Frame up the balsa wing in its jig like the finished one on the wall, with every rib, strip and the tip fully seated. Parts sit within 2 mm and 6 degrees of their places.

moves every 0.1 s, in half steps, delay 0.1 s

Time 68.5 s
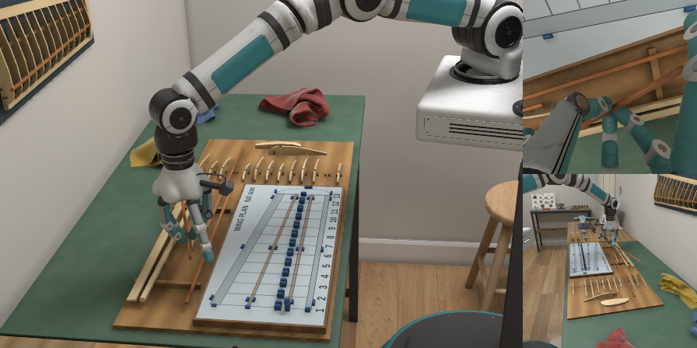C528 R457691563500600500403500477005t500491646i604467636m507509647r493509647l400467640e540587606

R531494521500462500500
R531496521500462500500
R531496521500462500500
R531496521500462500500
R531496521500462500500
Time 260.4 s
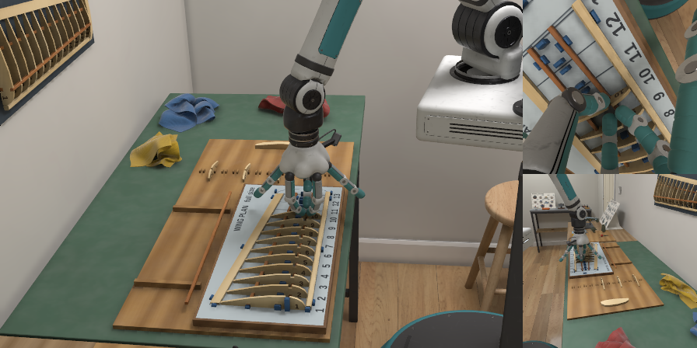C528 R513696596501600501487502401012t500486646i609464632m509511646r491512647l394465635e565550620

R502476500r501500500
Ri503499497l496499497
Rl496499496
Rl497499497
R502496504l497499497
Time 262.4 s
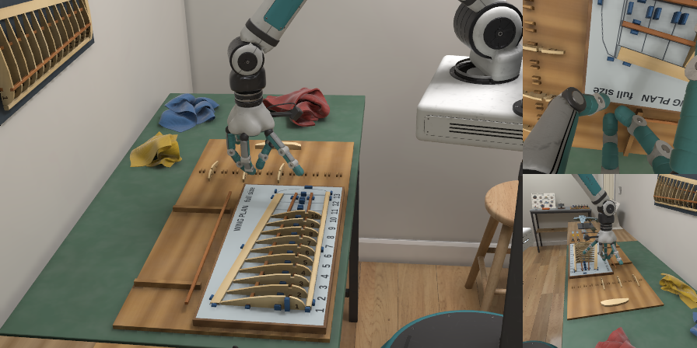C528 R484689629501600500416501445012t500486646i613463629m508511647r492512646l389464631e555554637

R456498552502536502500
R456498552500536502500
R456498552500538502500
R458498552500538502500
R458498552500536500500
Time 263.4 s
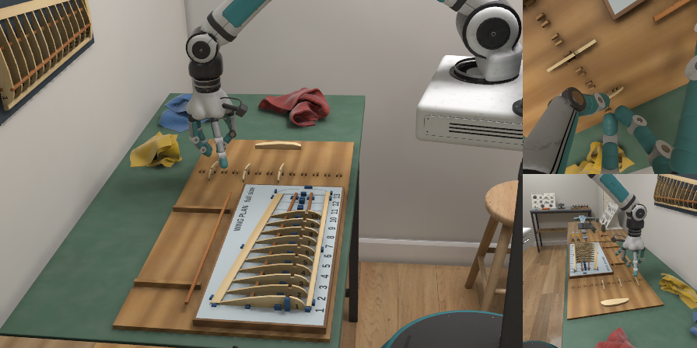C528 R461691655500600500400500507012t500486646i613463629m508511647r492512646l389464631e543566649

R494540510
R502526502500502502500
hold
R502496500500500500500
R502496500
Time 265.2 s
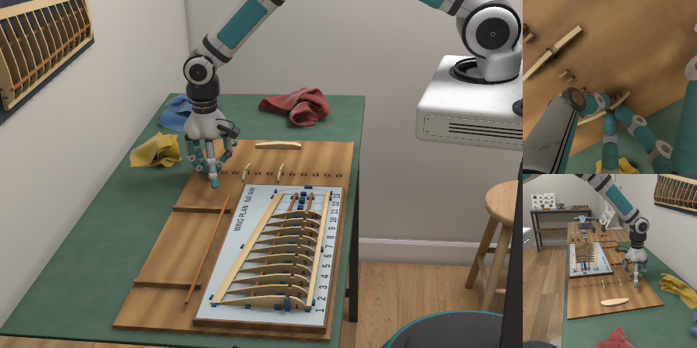C528 R458704657500600500401500515011t500487646i613463629m508511647r492511647l388464630e537575650

Rt500504501m497496500r503496500l499500499
Rt500504500m496495501r504495500
Rt500505500m495494502r505494502
Rt500502498i499500501m496496499r504496499
Rt500505496i496501503m495495494r505495494l501500500
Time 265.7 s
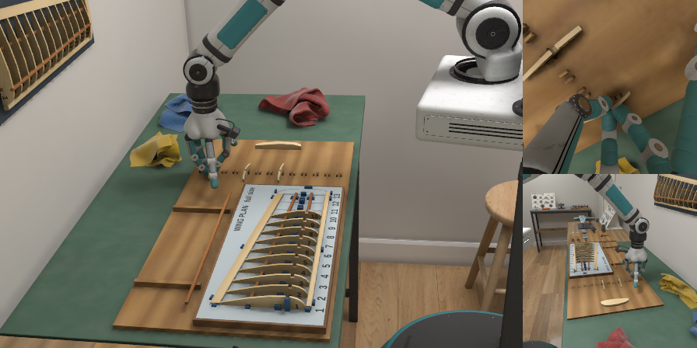C528 R458704657500600500401500515003t500491647i613463629m507508651r493508651l389464631e537575650

Rt500508494i494502505m494493491r506493491l504501503
Ri494502505r506494492l507502505
R502496502i494502505l506502505
R502488502t500507496i494502505l503501503
R502474502i494502505l501500501
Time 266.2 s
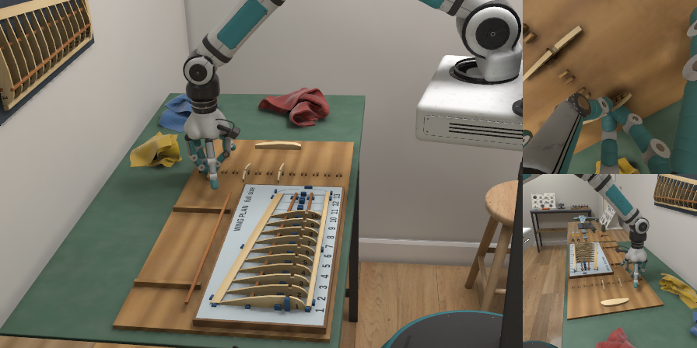C528 R459703657500600500401500515002t500492646i606465635m506507647r494507647l399467639e537575650

R502454500i494502504
R506442498500498500500i494502504l502501501
R517446487500486500500i494502504l501501501
R531456475500472500500i493502504l502501501
R540472464500464500500i494502503l503501502
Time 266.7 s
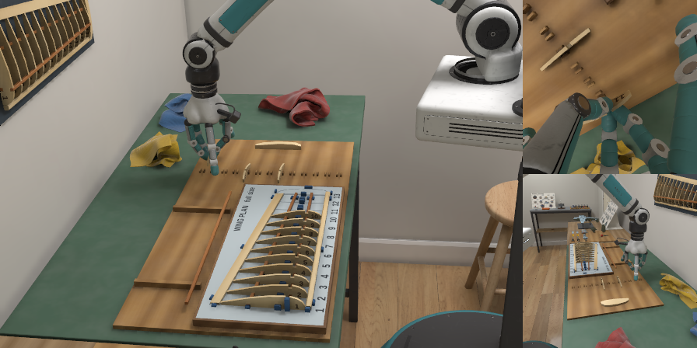C528 R461692655500600500400500508002t500492646i597468641m506507647r494507647l400468640e543566648

R548484458500462500500m495493495r507493494l502500501
R550494456498464500500i496502502l502501501
R548496458498464500500
R550498458500464498500i497501501l502501501
R550498456500464498500l503501502
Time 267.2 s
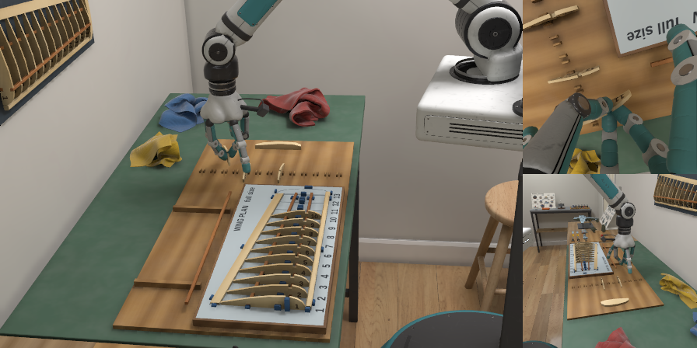C528 R473689643499600500403499474002t500492646i590471645m506507647r494507647l404469642e550558643

R550498456500462500500
R550496456500462500500
R550498456500464500500
R550498456498464500500l500500499
R550498458498464498500
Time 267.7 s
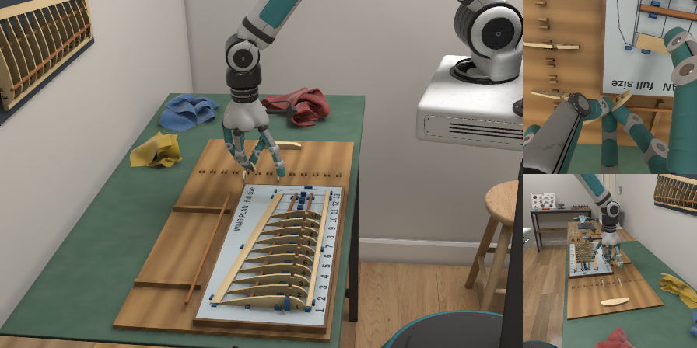C528 R486689631500600500418500443002t500492646i589471645m506507647r494507647l406470644e557552638

R550498456500464498500m495494496
R548498456500464500500l503501501
R550498456500464500500
R550498458500462500500
R550498458498462500500
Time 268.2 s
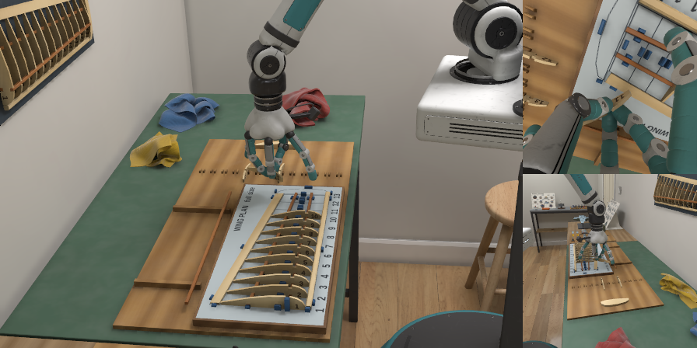C528 R498689619500600501442500419002t500492646i589471645m507507647r494507647l409471644e563548632

R548500456498464500500r507492494l502500501
R548502456500464500500
R548506458500464498500
R548512460500464498500
R535526470498472500500
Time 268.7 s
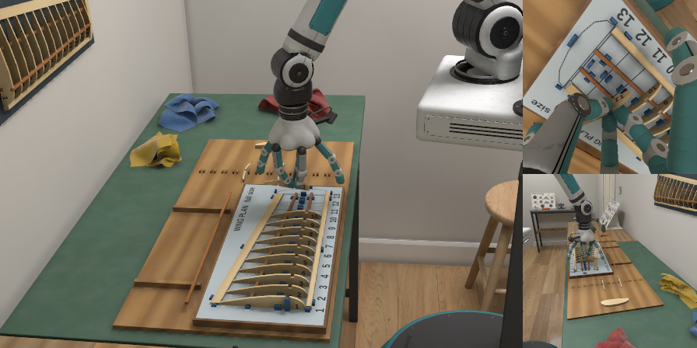C528 R511690607500600500473500404002t500492646i589471645m507507647r494507647l411471645e568546627

R521534485498482500500
R508524496500490500500
Rm495495496r508492493
hold
hold
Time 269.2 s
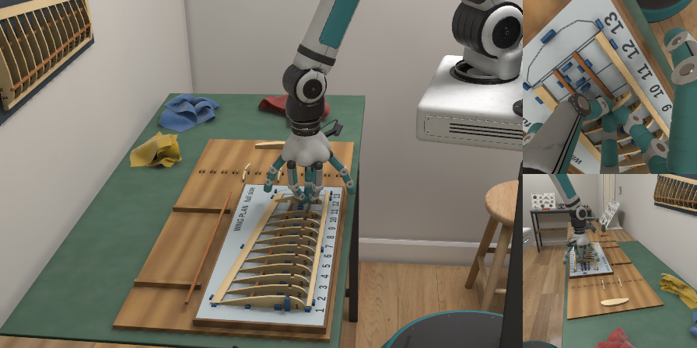C528 R514696604500600500485500401002t500492646i589471645m507507647r494507646l411471645e566548625

R502502502502498496500m494493495
R502510502506494494500t500503498m495495496r506494495
R502516500506496496500i501500500l499500500
R502518500t501504498r504495497
R502510502500500500500i501500500
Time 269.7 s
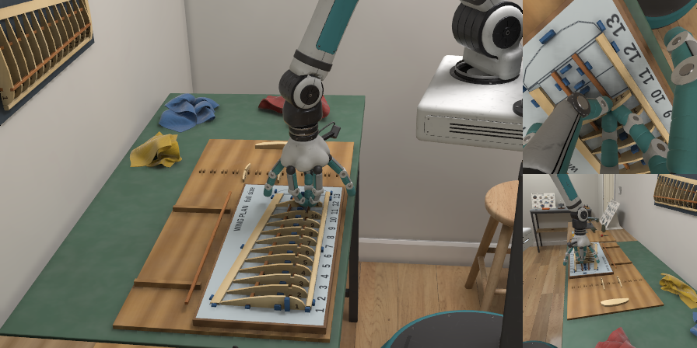C528 R514699604503600504488504401002t500491646i590471645m507507647r494507646l410471645e563550623

R502502502i501500500
Rl499500499
hold
Rt500504498m496496497r503497497
Rt500501499m499499499r501499499l500500501
Rt500499500m500501500r500501500
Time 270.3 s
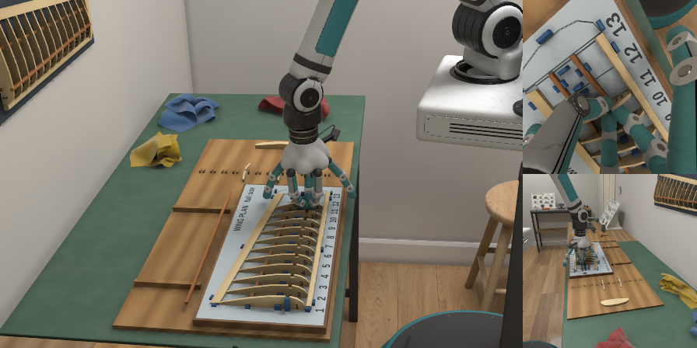C528 R514700604503600503488504401003t500491646i591471645m507507647r494507647l409471644e563551623

Rl501500501
Rt500499500m500501500r500501500
Rt500499500m501501500r499501500
Rt500497500m502502500r498502500
Ri501500499r498502500l498499499
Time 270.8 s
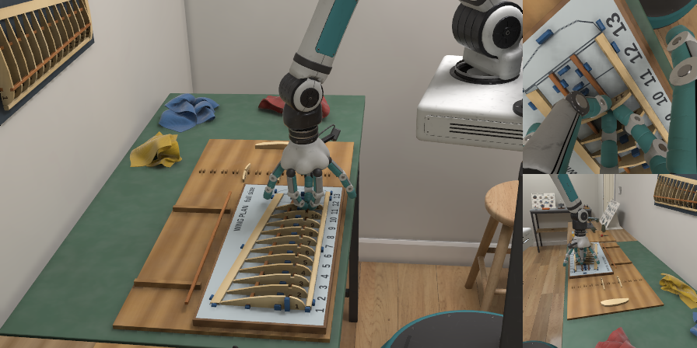C528 R514700604503600503488504401007t500489646i591471645m508509647r492509647l410471645e563551623

Ri511496493m501502500r499502500l489496493
Rt500499500i513496492l487496492
Rl488496492
R502490502i509497493m499501499l489496492
R502480502i509497493l490497493
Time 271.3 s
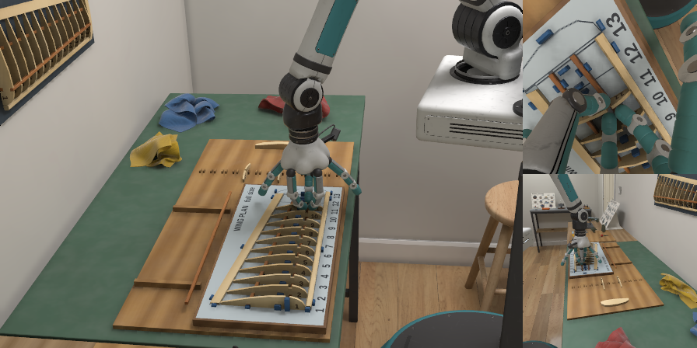C528 R514699604503600503488504401011t500487646i603467637m509511647r491511647l397466637e563550623

R502472500l492498493
R502468500l495499496
R504478502i504499497l497499497
Ri503499498
hold
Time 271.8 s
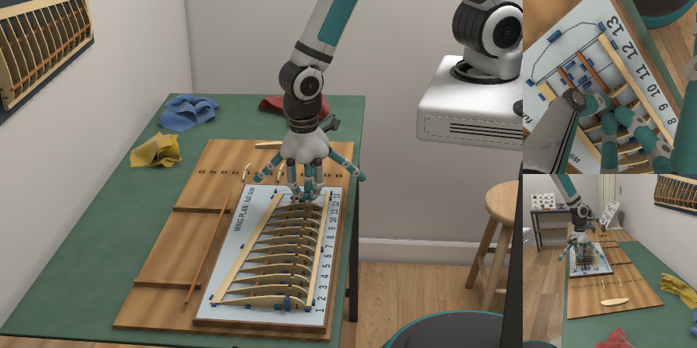C528 R515694604503600503488504401011t500487646i613464629m508511646r491511647l389464631e567548625

hold
R500486506500510500500
R497476514500520500500i501499499
R495476526498528500500
R492482534498534500500
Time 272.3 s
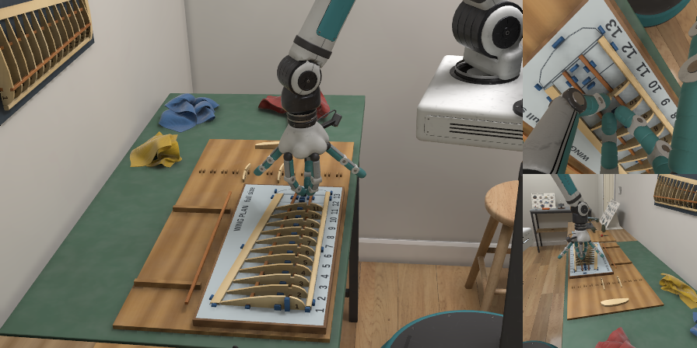C528 R514690606504600502475503403011t500487646i612464630m508511646r491511647l389464631e568546627

R490488539500536500500
R490492541500536500500
R490494541500538500500
R490496541500538500500
R488496541500536502500
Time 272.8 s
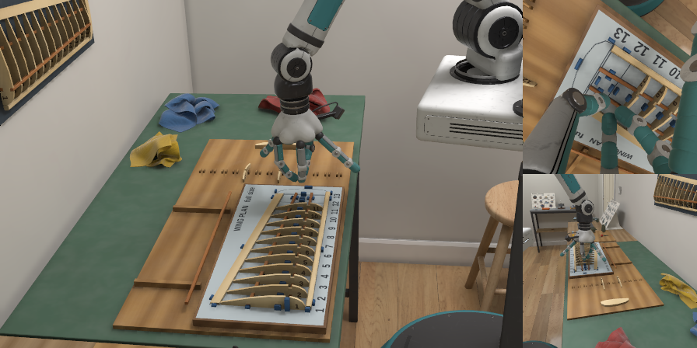C528 R510689617505600500444503417011t500487646i613463629m508511646r491511647l389464631e568545632

R490498541500536502500
R490498541500536502500
R490498541500536500500
R490498541498536500500
R490498541498536502500
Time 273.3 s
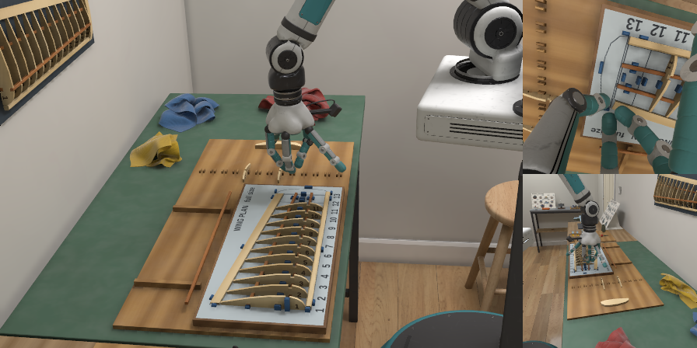C528 R507689627504600498419502441011t500487646i613463629m508511646r491511647l389464631e567545638

R490498543500536502500
R490498543500536500500
R490500541500536500500
R490500541500536502500
R490500541500536502500
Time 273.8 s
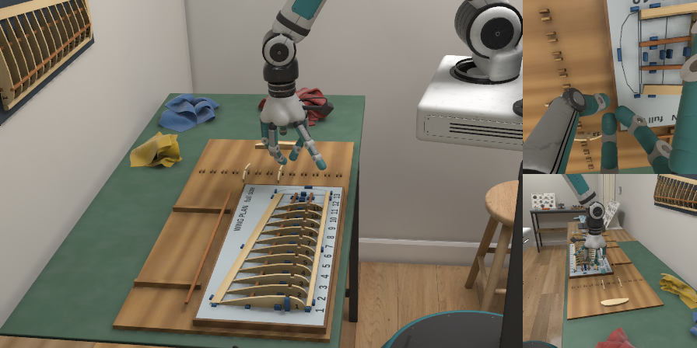C528 R504689637502600497405501468011t500487646i613463629m508511646r491511647l389464631e565546642

R490500541500536502500
R490504539500536500500
R492508538500536500500
R492514536500536502500
R493520530502534502500
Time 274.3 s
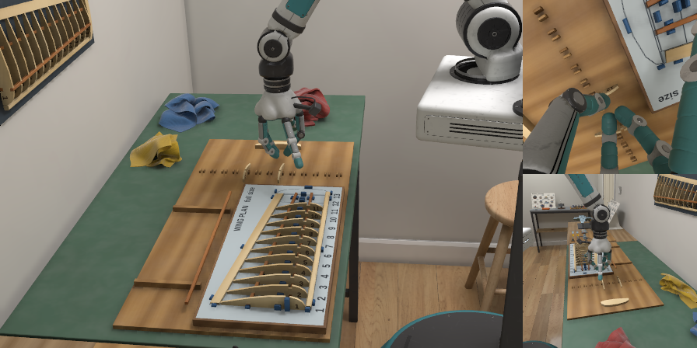C528 R500691648500600496400500505011t500487646i613463629m508511646r491511647l389464631e563548647

R497532518502522500500
R500538506500510500500
R502526502
hold
hold
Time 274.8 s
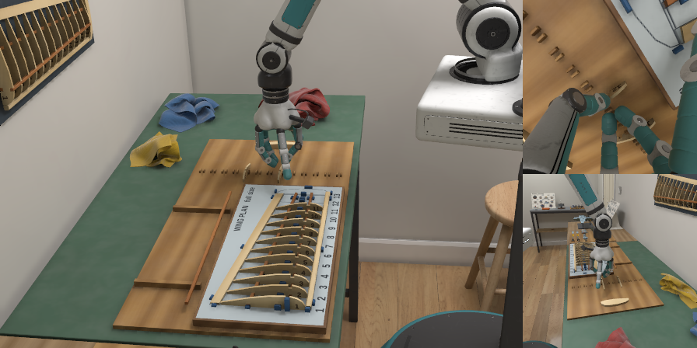C528 R499698651500600496401501515011t500487646i613463629m508511646r491511647l389464631e558551649

hold
R502514500
R502528500
R502530502
R502520502500500502500
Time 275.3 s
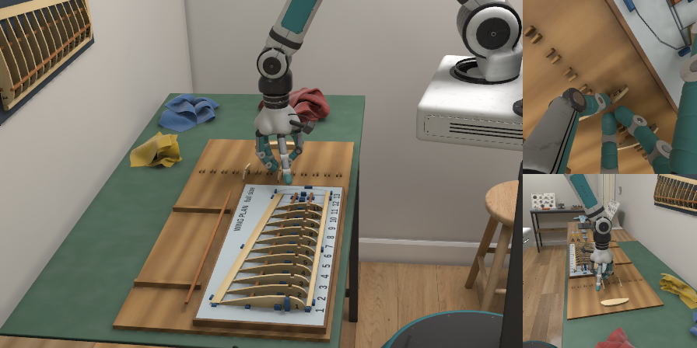C528 R499702651500600496401501515011t500487646i613463629m508511646r491511647l389464631e555554649

R502510502
hold
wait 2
Rt500503500m499498500r503497499
Rt500504500m498496500r504496499
Rt500504500
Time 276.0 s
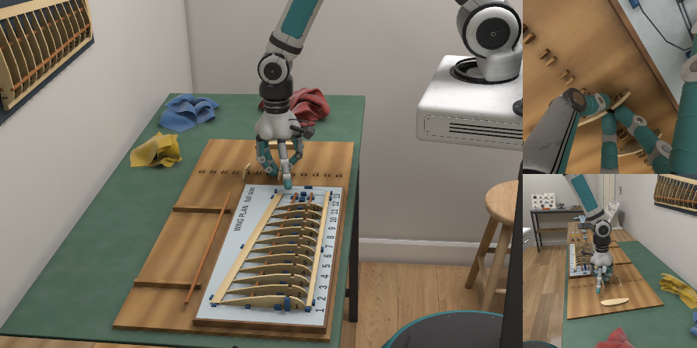C528 R499704651499600497401500515009t500488646i613463629m508511646r492510647l389464631e554555649

Rt500504500m497496500r504496500
Rt500505500m496496500r504495502
R502498500t500499500m495495501r501500499
R502492500t500502498m497498498r503497497l499500499
R502484500t500506496i498501502m496496495r505495494l501500500
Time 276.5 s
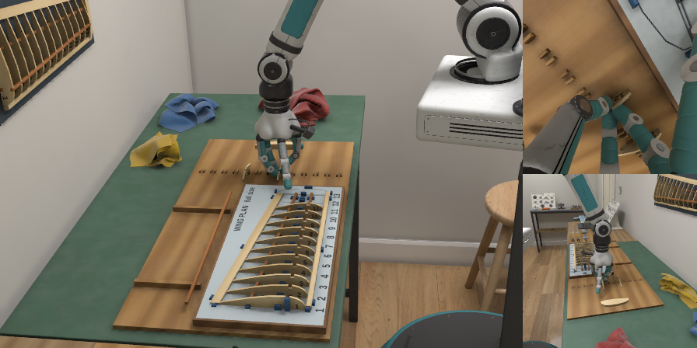C528 R499704651499600497401500515004t500490647i613463629m507508649r494507649l389464631e554554649

R502466502t500510495i495502505m494494493r507493494l504501503
R504448502t500509495i493503506r507493494l506502505
R504444498500492500500i493502506r506492494l505502504
R507454488500478500500i494502505l503501503
R511470479500468500500i494502505l502501501
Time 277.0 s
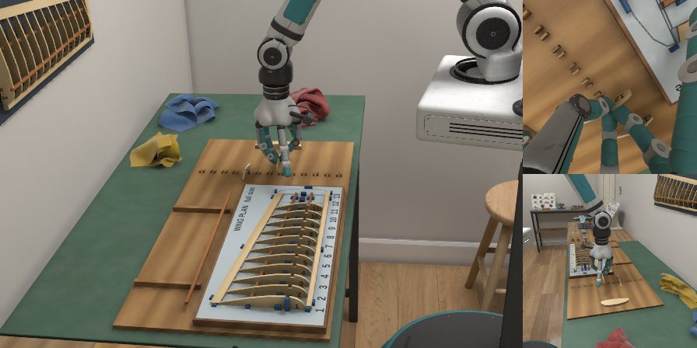C528 R500693650499600497401499511002t500492646i606466635m507507647r494507647l398467639e562548648

R515482473500464500500i494502504l501500500
R515488469500464500500i496501503l502500501
R516492467500464498500l505502503
R516494467500462498500i497501502l506502504
R516494467500462500500i499500500l505502503
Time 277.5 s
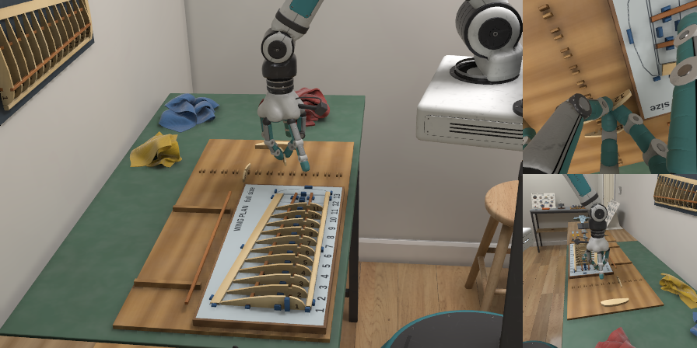C528 R503689642501600497403500478002t500492646i600467640m507507647r494507647l402468641e565546644

R516496467498464500500
R516498467498464500500i499500500
R516498467500464500500i496502502l502500501
R516498467500464500500i494502503
R516498467500464500500
